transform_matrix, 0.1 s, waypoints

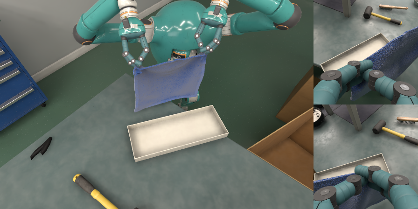R 527 -266 333, 72 10 -68, 0 -99 -15, 0, tips 0 -2 143, 12 -7 142, -12 10 145. L 479 -28 339, 60 -38 -70, -46 -89 8, 0, tips 0 1 144, 12 2 145, -12 -11 146. Camera 1039 -243 773, -60 5 -80, 9 100 -1
right matrix: 0.689 -0.001 0.725 0.527 -0.111 -0.988 0.104 -0.266 0.716 -0.152 -0.681 0.333; gripper: 0.000; thumb: 0.000 -0.002 0.143; index: 0.012 -0.007 0.142; middle: -0.012 0.010 0.145
left matrix: 0.652 -0.459 0.604 0.479 -0.275 -0.885 -0.375 -0.028 0.707 0.079 -0.703 0.339; gripper: 0.000; thumb: 0.000 0.001 0.144; index: 0.012 0.002 0.145; middle: -0.012 -0.011 0.146

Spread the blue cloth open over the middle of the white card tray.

right matrix: 0.692 0.001 0.722 0.526 -0.110 -0.988 0.107 -0.266 0.714 -0.154 -0.683 0.321; gripper: 0.001; thumb: 0.000 0.020 0.128; index: 0.012 -0.018 0.134; middle: -0.012 -0.011 0.135
left matrix: 0.654 -0.459 0.602 0.479 -0.276 -0.885 -0.375 -0.028 0.705 0.079 -0.705 0.326; thumb: 0.000 -0.023 0.127; index: 0.012 0.021 0.133; middle: -0.012 0.011 0.135
